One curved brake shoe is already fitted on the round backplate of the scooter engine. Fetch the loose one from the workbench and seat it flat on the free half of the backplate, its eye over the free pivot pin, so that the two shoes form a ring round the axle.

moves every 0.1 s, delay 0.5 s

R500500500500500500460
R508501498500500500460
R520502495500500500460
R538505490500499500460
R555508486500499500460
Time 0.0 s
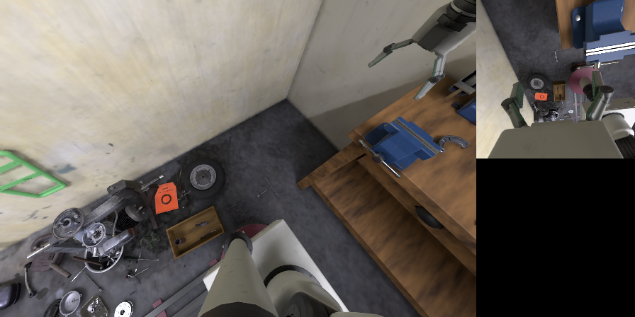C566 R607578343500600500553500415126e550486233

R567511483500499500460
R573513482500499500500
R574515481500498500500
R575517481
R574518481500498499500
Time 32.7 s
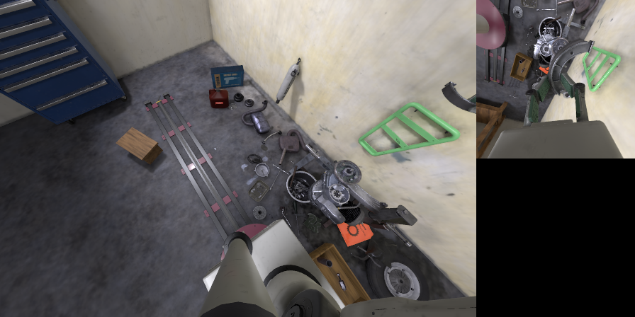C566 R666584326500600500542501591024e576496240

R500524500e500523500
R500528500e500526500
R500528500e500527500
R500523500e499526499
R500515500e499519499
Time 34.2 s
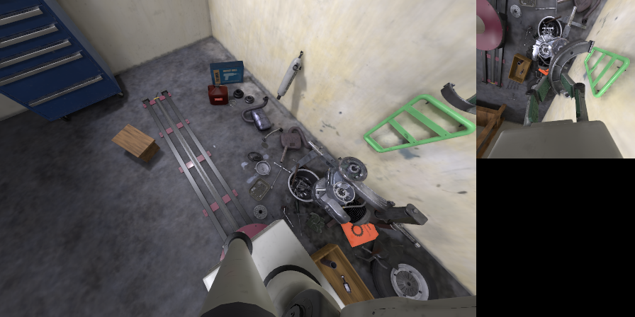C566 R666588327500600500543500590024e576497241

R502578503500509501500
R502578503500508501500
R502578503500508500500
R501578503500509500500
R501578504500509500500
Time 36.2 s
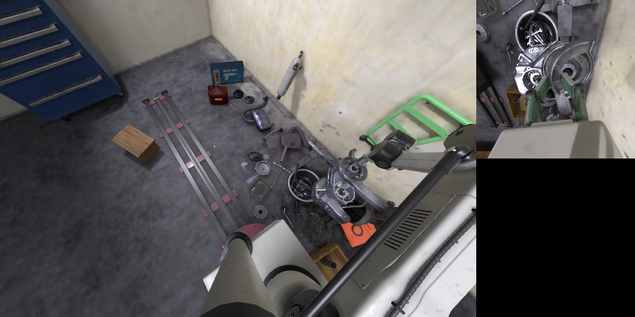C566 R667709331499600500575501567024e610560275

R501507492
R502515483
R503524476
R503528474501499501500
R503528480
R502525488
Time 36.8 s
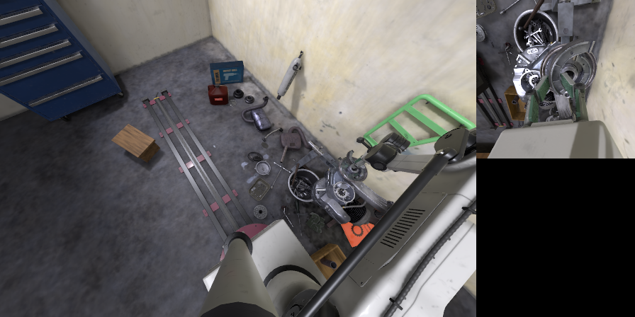C566 R668712330500600500574501567024e611563275

R501516495
hold
hold
R500500500
hold
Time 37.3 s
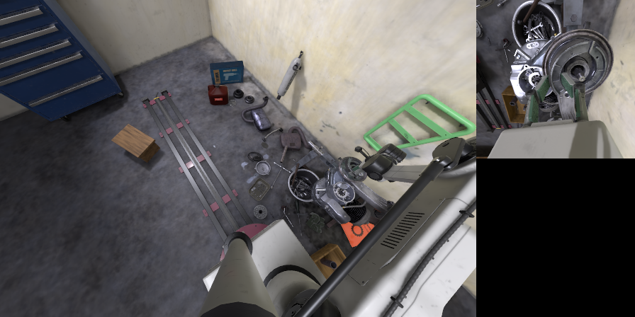C566 R668723322499600501574500567024e615570273

hold
R500501500500499499500
R500501499500498499500
R500501499
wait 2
R500500500
R500501500
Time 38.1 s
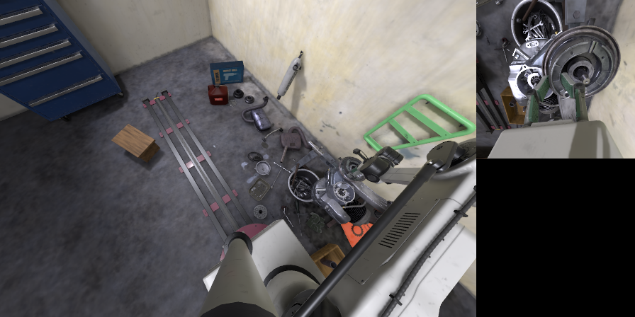C566 R669725321499600500574500568024e615572273

R500502500
R500503500
R500503500
R500503500
R500504500
R500505500
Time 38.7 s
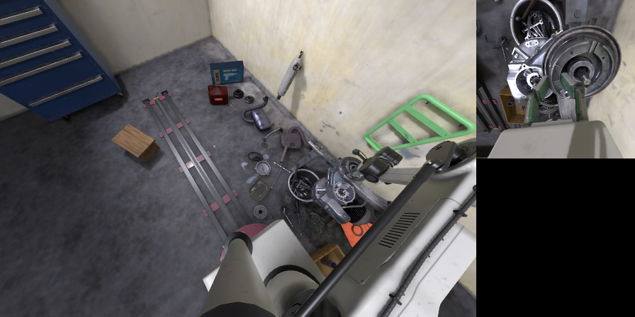C566 R669726321500600500573500569024e615572273

R500505501500501500500
R500505501500502500500
R500506501500503500500
R500506501500503500500
R500505501
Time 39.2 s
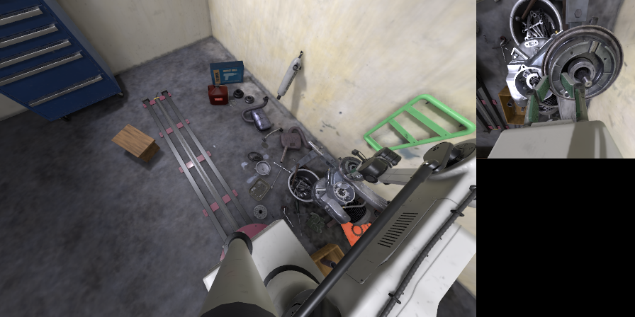C566 R669728321500600500573500569024e615574273

R500504501500502500500
hold
R500502500
R500500500
hold
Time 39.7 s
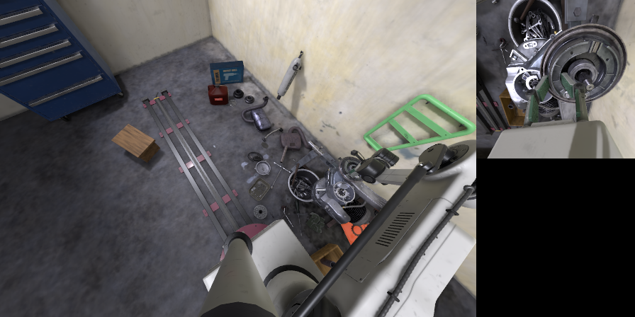C566 R669730322500600500575500566024e615576274

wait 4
R500500500500500500510
R500500500500500500504
R500499500
R500496500
R500492500
R500485500
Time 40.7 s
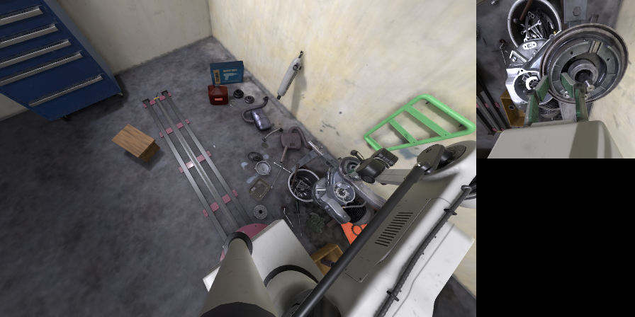C566 R669731322500600500576500565024e615577274

R499478499
R499469499
R498460498500500500526
R497451497
R496446496
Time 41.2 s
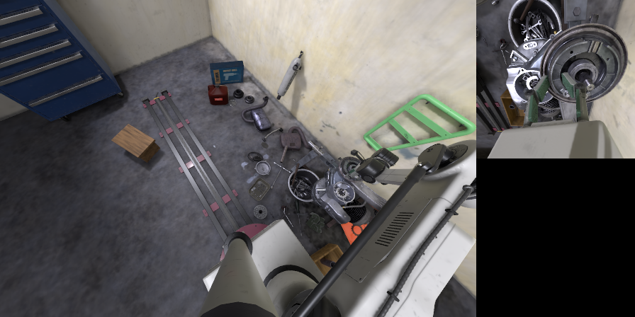C566 R669729322500600500576500565028e615574273

R496447496
R496453496
R497462497
R498473498
R499485499
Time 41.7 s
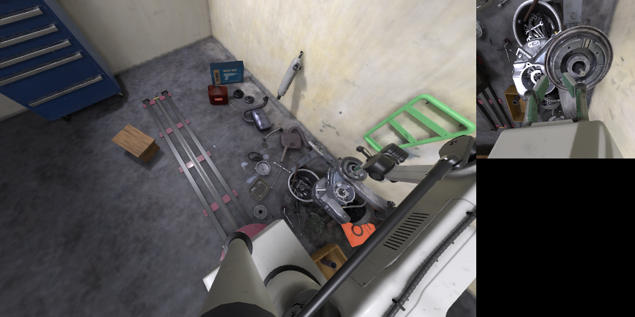C566 R668714321500600500576500565042e612558271

R500494500
hold
hold
hold
R500500500
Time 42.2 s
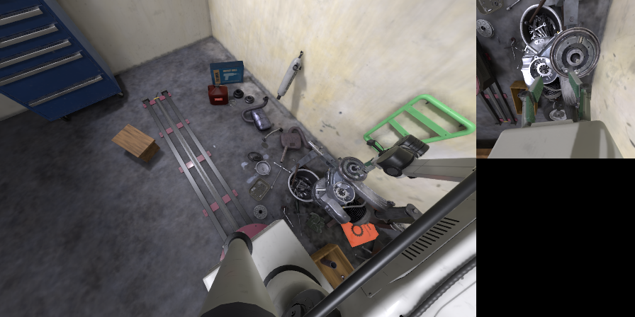C566 R667696320500600500576500565054e609545268

hold
hold
hold
hold
hold
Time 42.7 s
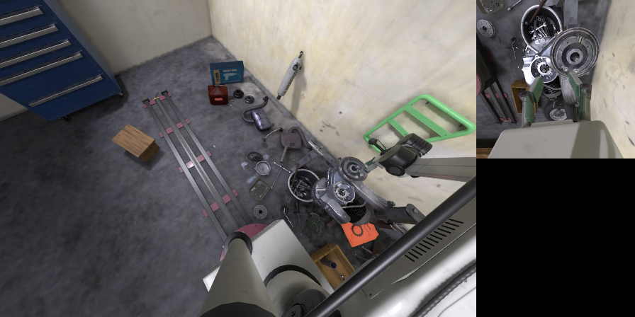C566 R667696320500600500576500565054e609545268

hold
hold
hold
hold
hold
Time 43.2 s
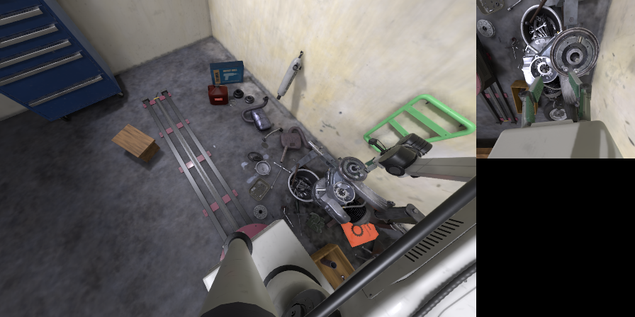C566 R667696320500600500576500565054e609545268

done
